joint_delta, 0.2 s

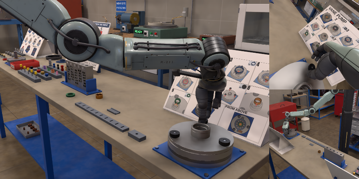R joints -10 45 45 35 -77 -73, 727 242 78, 0 0 -100, 19 98 0, 50, tips 19 19 149, 31 88 150, 8 88 150, -14 48 80. Torso joints 693. Base. Camera 623 -575 430, -14 94 -31, 99 15 0

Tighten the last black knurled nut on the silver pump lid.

R510489520503487497492t500503500i500494500m500494500r500500500 B500500500
